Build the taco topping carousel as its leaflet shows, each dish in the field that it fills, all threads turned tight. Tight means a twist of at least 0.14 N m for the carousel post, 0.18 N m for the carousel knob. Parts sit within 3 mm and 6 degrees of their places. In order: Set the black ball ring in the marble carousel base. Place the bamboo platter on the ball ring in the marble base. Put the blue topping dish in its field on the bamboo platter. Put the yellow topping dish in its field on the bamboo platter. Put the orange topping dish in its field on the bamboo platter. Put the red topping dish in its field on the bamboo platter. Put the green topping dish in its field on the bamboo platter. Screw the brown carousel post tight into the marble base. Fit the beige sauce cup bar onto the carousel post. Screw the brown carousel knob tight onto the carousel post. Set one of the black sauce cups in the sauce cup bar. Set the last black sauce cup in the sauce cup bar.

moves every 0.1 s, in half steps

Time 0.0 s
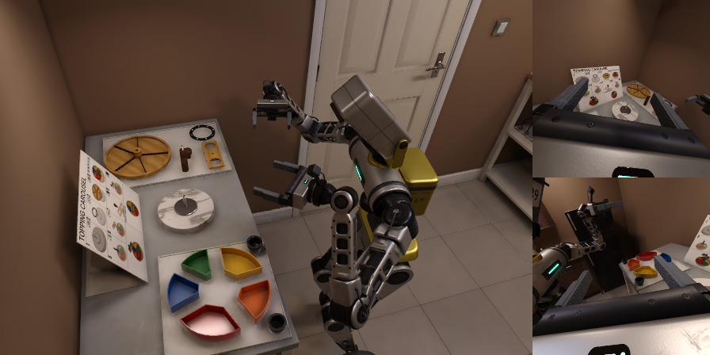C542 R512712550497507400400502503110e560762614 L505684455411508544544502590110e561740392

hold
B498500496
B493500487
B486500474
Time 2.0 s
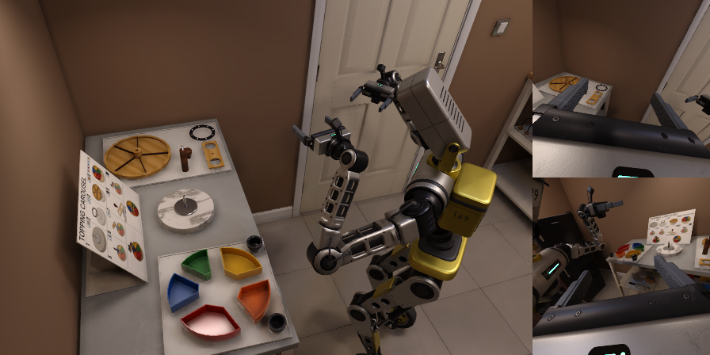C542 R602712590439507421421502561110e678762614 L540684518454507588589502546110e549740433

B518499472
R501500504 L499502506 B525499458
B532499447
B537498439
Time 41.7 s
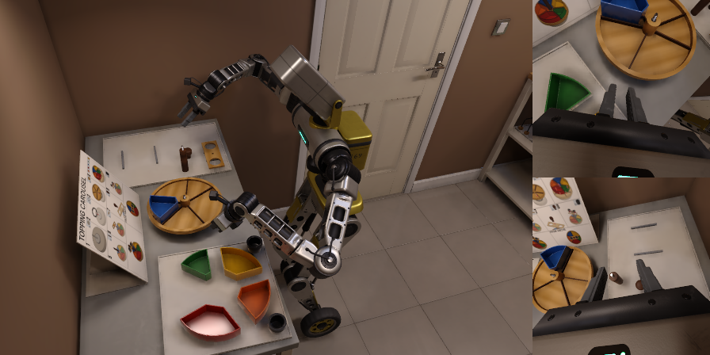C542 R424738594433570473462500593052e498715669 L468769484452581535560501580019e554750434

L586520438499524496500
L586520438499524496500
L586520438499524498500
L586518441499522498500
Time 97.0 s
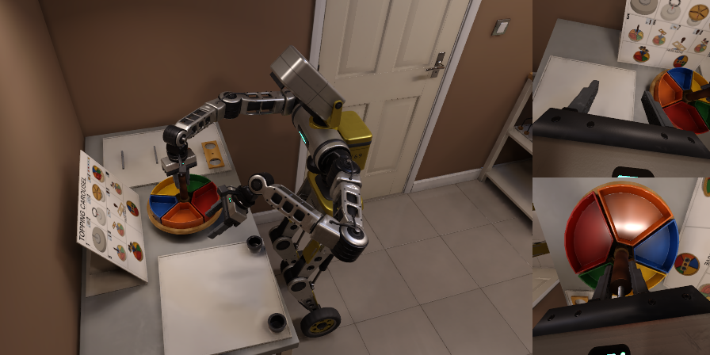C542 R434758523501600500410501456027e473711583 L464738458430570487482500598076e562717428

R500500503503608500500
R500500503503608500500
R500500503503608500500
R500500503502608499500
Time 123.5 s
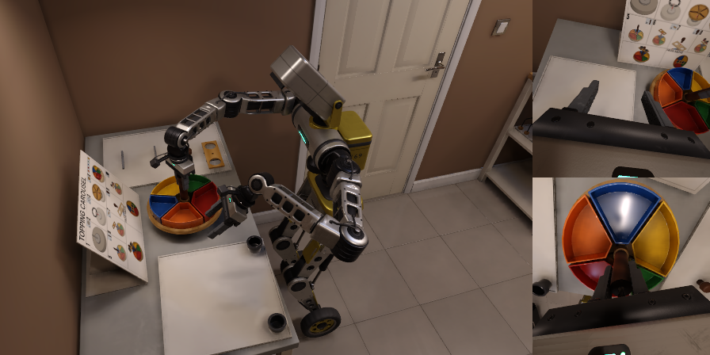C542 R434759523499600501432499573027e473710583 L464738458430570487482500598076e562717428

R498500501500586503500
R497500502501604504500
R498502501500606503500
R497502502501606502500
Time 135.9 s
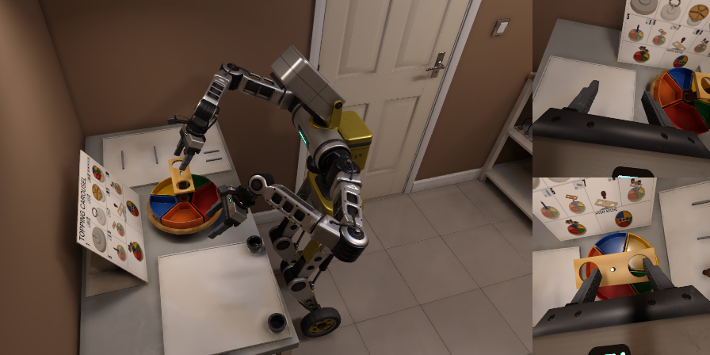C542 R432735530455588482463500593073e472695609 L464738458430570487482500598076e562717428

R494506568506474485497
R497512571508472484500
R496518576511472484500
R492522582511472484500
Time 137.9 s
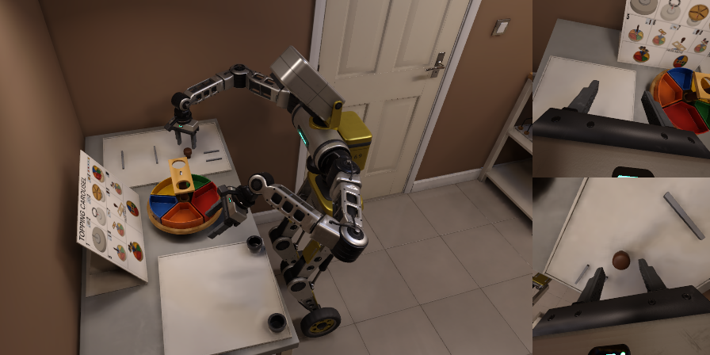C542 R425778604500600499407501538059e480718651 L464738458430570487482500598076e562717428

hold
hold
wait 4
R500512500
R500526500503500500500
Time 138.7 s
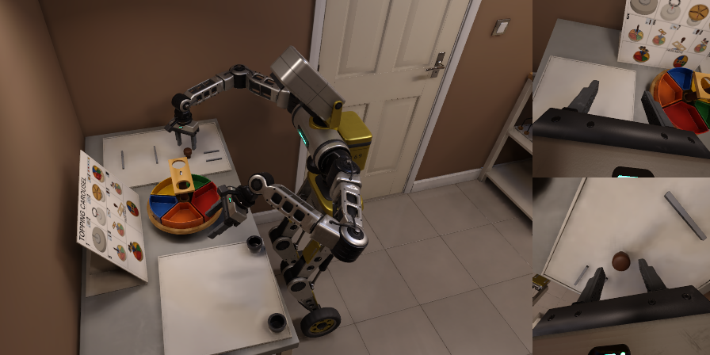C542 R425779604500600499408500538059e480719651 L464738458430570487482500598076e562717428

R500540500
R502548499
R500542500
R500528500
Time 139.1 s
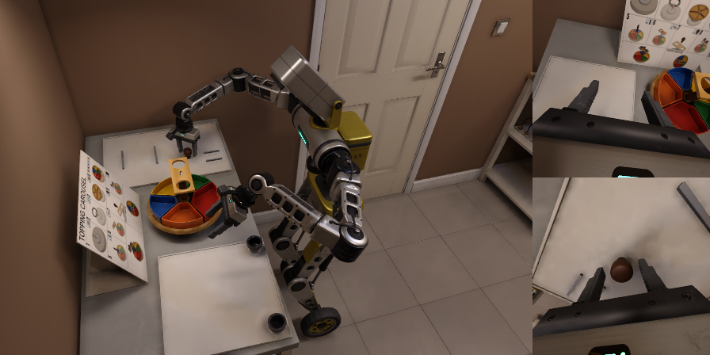C542 R425788604500600501408500538059e479722650 L464738458430570487482500598076e562717428

R500514500
hold
hold
R500500500500502500460
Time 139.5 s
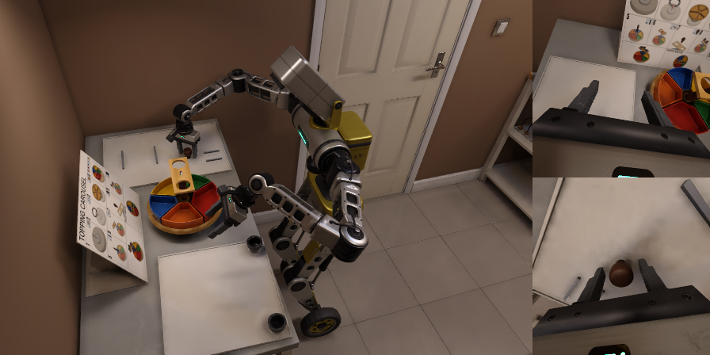C542 R425790604500600501408500538059e479723650 L464738458430570487482500598076e562717428

R500500500500502500460
R500500500500500500460
R500500500500500500490
R500500500500500500490
R500500500500500500490
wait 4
R500486500500498500500
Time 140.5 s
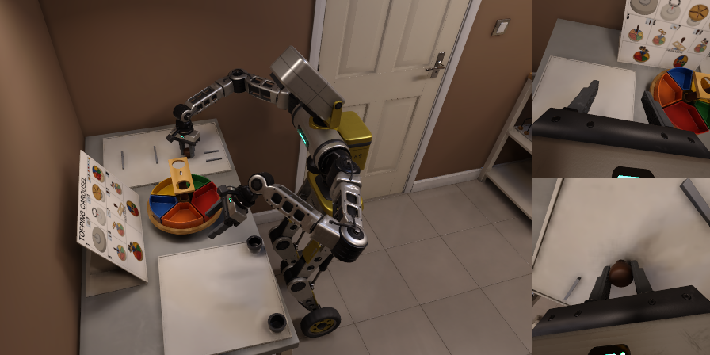C542 R425790604500600501408500539034e479723650 L464738458430570487482500598076e562717428

R500470500500496500500
R502444499500488500500
R500424497500480500500
R501408492500472500500
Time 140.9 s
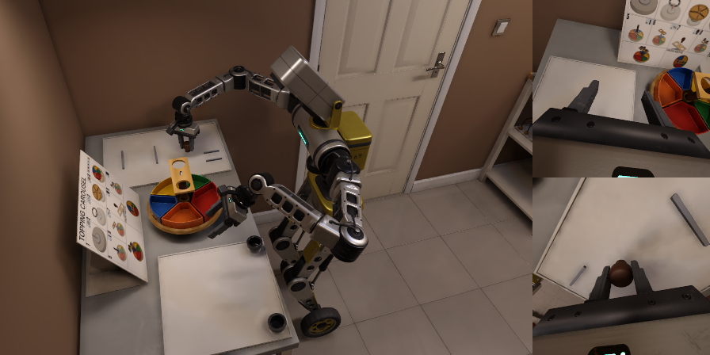C542 R425779604500600501405499530034e480719650 L464738458430570487482500598076e562717428

R502404483499466498500e497460490
R502410473500464500500
R503422465500464500500
R506434455500464500500
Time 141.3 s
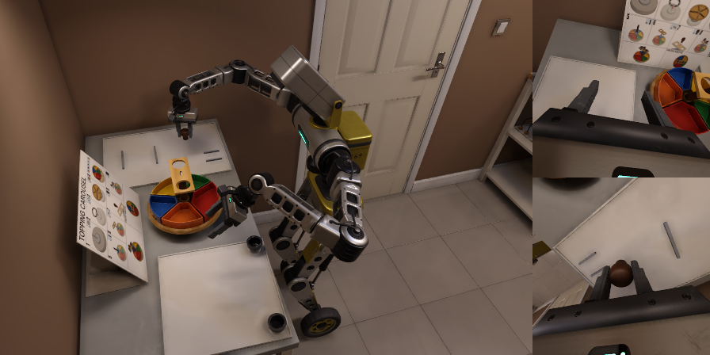C542 R426759598500600500400500504034e479711647 L464738458430570487482500598076e562717428

R505440448500464500500
R506448440500464500500
R509458433500464500500
R508466425500464500500
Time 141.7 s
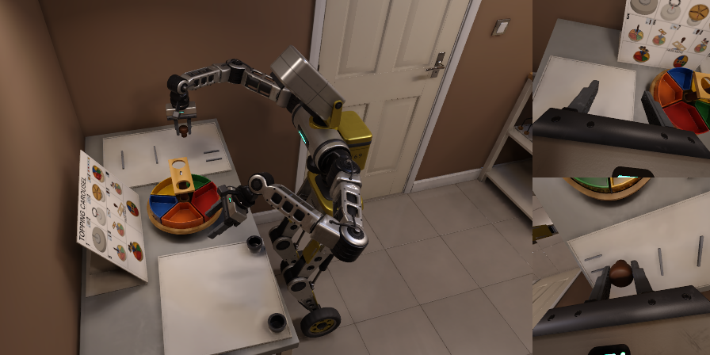C542 R427747585500600500403500476034e475706638 L464738458430570487482500598076e562717428

R508470418500464500500
R508474413500464500500
R510476409500464500500
R511476406500464500500
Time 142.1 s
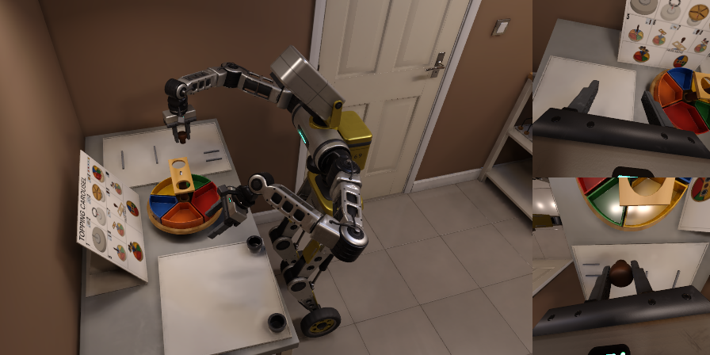C542 R429741566500600500414500449034e471703622 L464738458430570487482500598076e562717428

R511476403498464501500
R510474401498464501500
R511474400500464500500
R511478400500464500500
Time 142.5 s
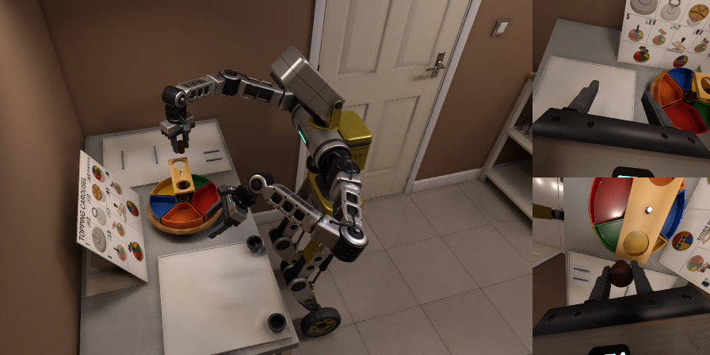C542 R432735544500600500431500427034e471699601 L464738458430570487482500598076e562717428

R509484404498466501500
R509492417500474503500
R507500431500482503500
R503512458
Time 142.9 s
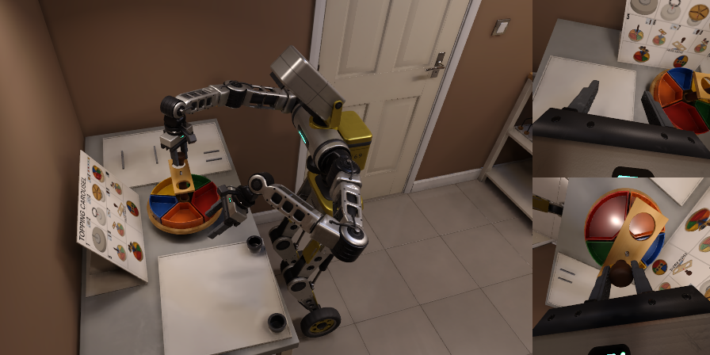C542 R434733525500600500448500415034e478699579 L464738458430570487482500598076e562717428

R501518482
R499514496
hold
hold
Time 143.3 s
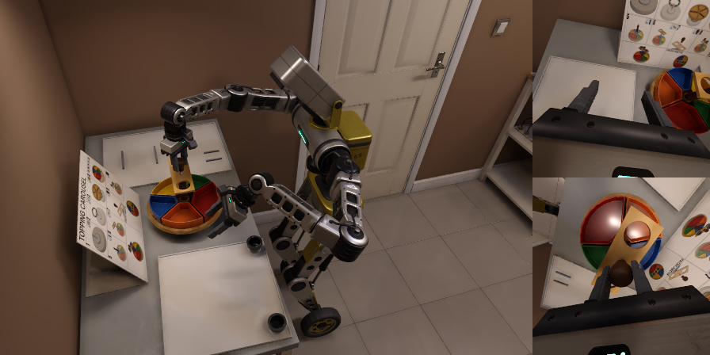C542 R434736523499600500448499414034e478700577 L464738458430570487482500598076e562717428

hold
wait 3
R498508501502500499500
R497518502
R496522501
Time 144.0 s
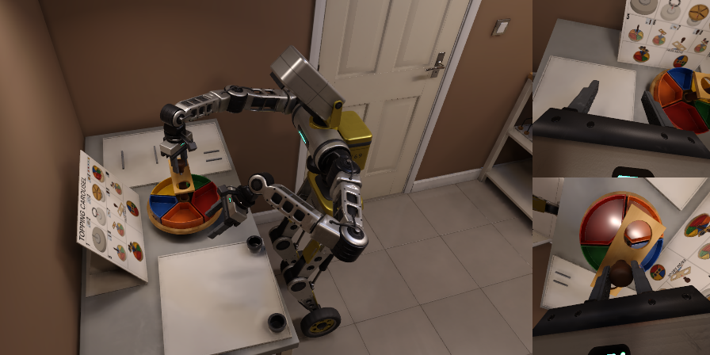C542 R434739523500600501448500414034e478701577 L464738458430570487482500598076e562717428

R498518501
R500510500
hold
hold
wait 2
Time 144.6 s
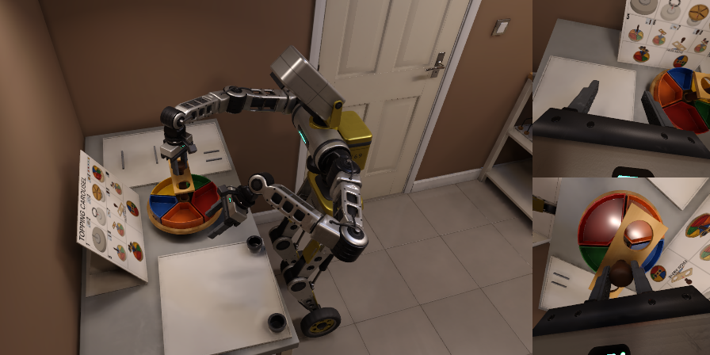C542 R434740523500600500448500414034e477702578 L464738458430570487482500598076e562717428

R500502503
R498502504
hold
hold
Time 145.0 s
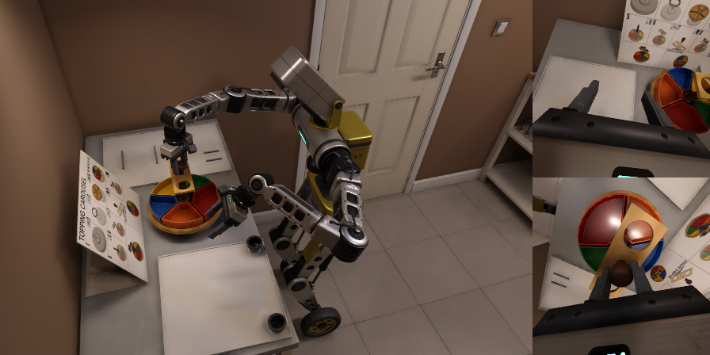C542 R434740523500600500448500414034e477702578 L464738458430570487482500598076e562717428

R498502504500546500500
R498502504500592500500
R498502504500606500500
R497502502500608500500
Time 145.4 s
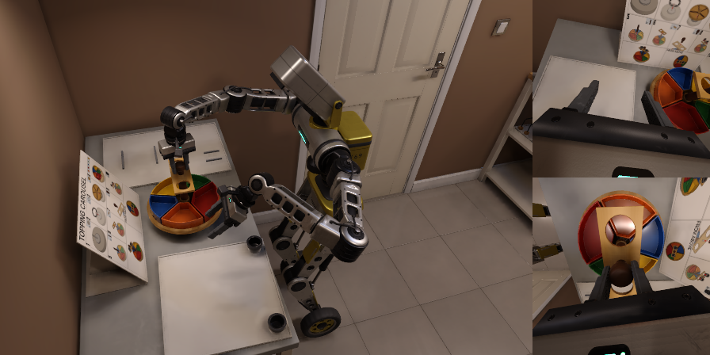C542 R434740523500600500407500462034e477702579 L464738458430570487482500598076e562717428

R497502502501610502500
R498502504501610502500
R498502504500608500500
R497502502500608500500
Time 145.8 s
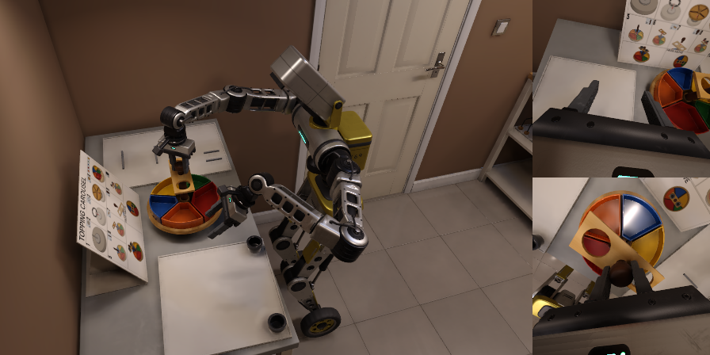C542 R434740523500600500409500542034e477702578 L464738458430570487482500598076e562717428

R497502502501608502500
R497502502501608502500
R497502502500610500500
R498502504500610500500e501490504
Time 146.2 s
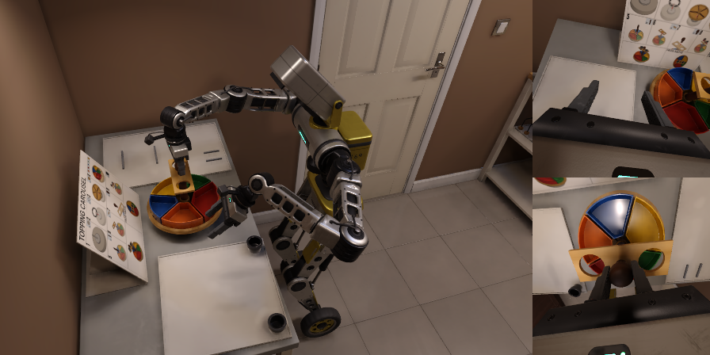C542 R434740523500600500469500595034e477701578 L464738458430570487482500598076e562717428

R498502504501608502500
R497502502501608502500
R497502502500610500500
R498502504500610500500
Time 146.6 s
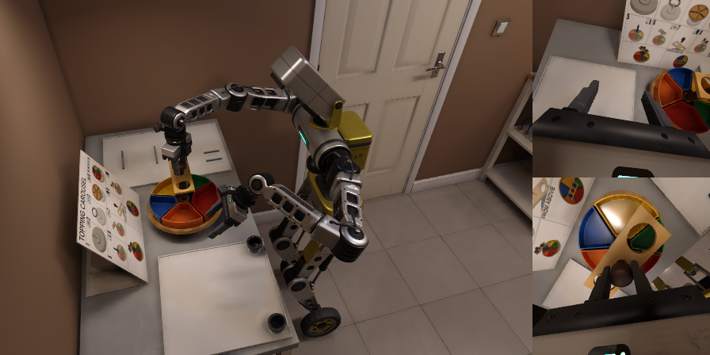C542 R434741523500600500549500587034e478700579 L464738458430570487482500598076e562717428

R498502504500608500500
R497502502500608500500
R497502502500608500500
R498502504500608500500
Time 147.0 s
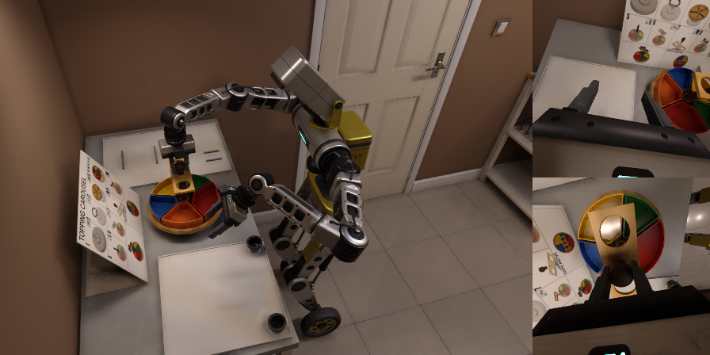C542 R434741523500600500597500524034e478699579 L464738458429570487482500598076e562717428

R498502504500610500500
R498502504500602500500
R498502504501562502500
R498502504501522502500
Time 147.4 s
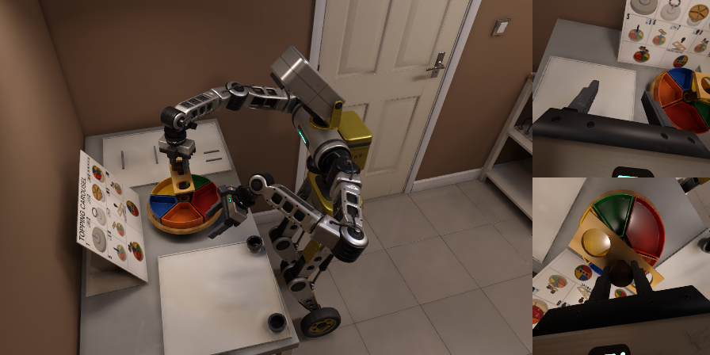C542 R434741523500600500594500467034e478699579 L464738458430570487482500598076e562717428

hold
hold
R500500500500500500500
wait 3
R500500503500500500510
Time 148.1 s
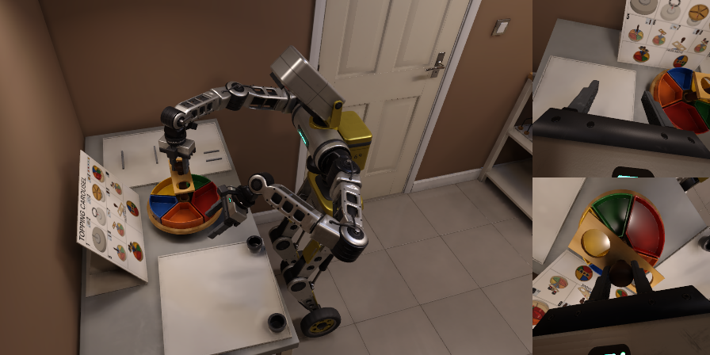C542 R434741523500600500594500466034e478699579 L464738458430570487482500598076e562717428

R498500501500500500509
R500500500
hold
R500500500500498500500
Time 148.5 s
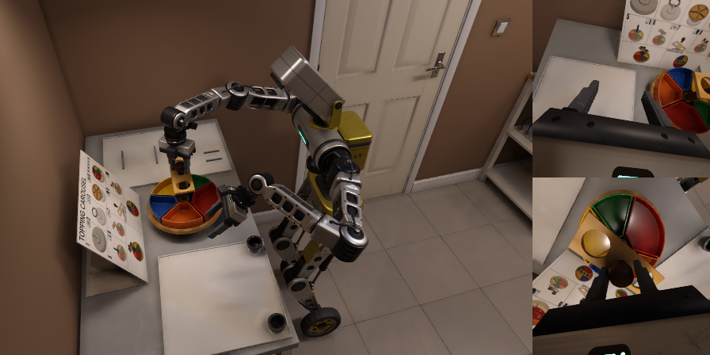C542 R434741523500600500594500466043e478699579 L464738458430570487482500598076e562717428

R498500501501464502500
R500502503501420502500
R500502503500398500500
R498500501500394500500
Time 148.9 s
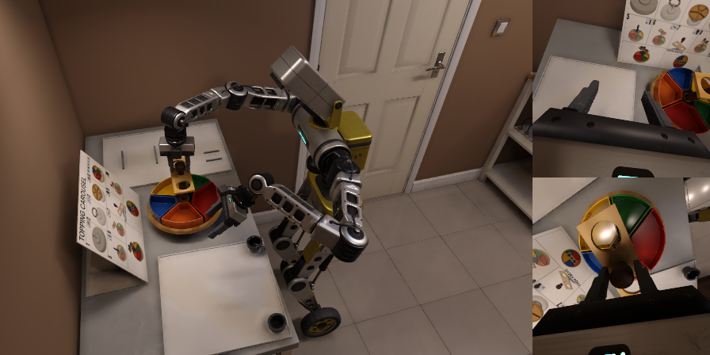C542 R434741523499600500599501516043e477699580 L464738458430570487482500598076e562717428

R499500498501392502500
R500500497501392502500
R500500500501392502500
R500500500500392500500
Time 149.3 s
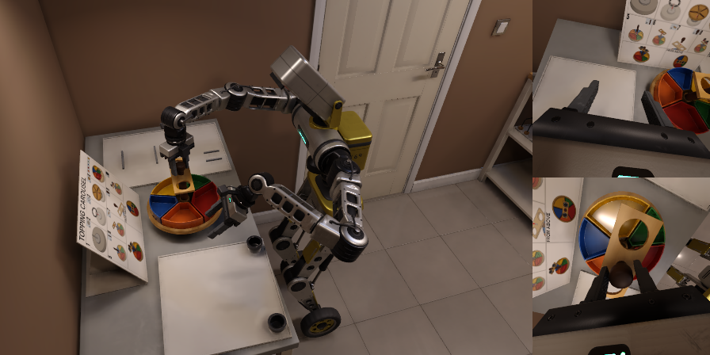C542 R434741523499600500555501583043e477700580 L464738458430570487482500598076e562717428

R500500500500394500500
R500500500501394502500
R500500500501392502500
R500500500500392500500
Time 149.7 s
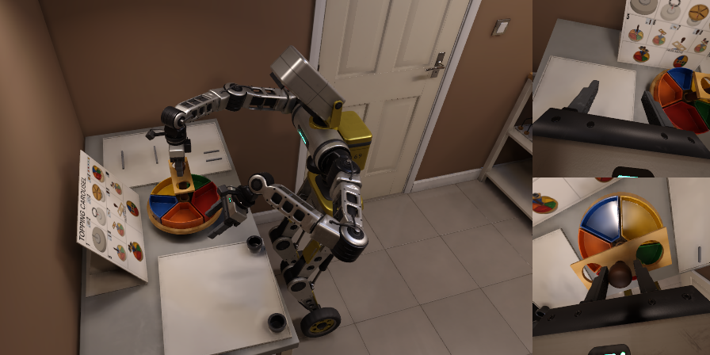C542 R434741523499600499476500597043e477701580 L464738458430570487482500598076e562717428

R500500500500392500500
R500500500500392500500
R500500500500392500500
R500500500501392502500
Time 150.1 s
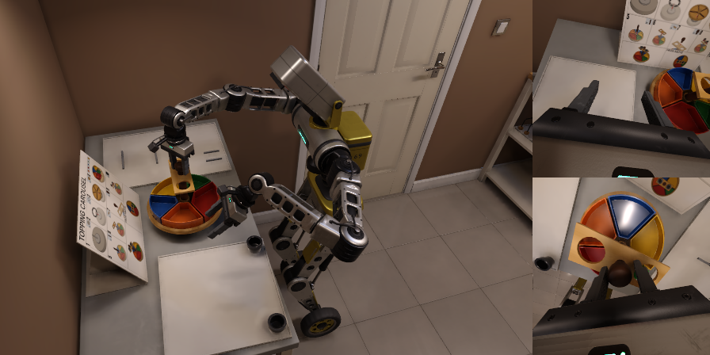C542 R434741523500600499412500548043e476701580 L464738458430570487482500598076e562717428

R500500500501394502500
R500500500500394500500
R500500500500392500500
R500502500500392500500
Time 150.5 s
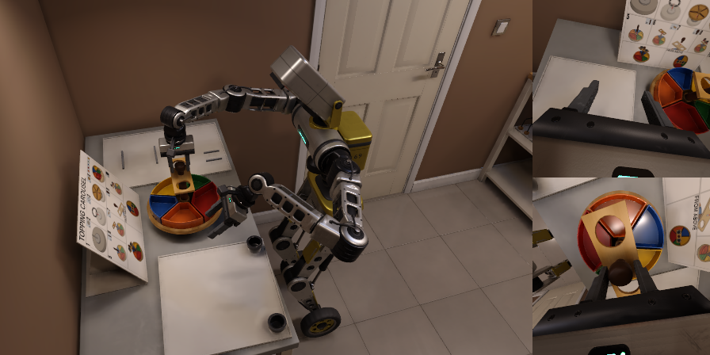C542 R433741523500600499405500468043e476702580 L464738458430570487482500598076e562717428

R500502500500392500500
R500500500500392500500
R500498500501392502500
R500500500501392502500
